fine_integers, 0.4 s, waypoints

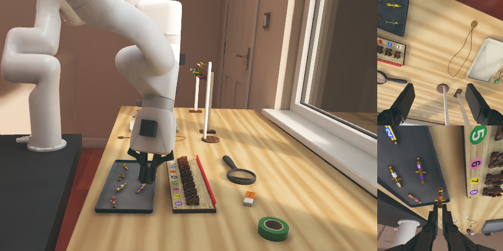R 366 -117 75, -17 -37 -92, 91 -42 0, 8. L 467 274 211, 0 0 -100, -21 98 0, 89. Camera 293 -813 392, 22 94 -27, 98 -21 5
36627,-11684,7507,24208,15446,-5065,787,46698,27442,21090,3334,-31225,-17,8898

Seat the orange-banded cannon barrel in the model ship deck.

41569,-5269,7458,27803,9900,-5640,0,46692,27449,21085,3333,-31224,-9,8900
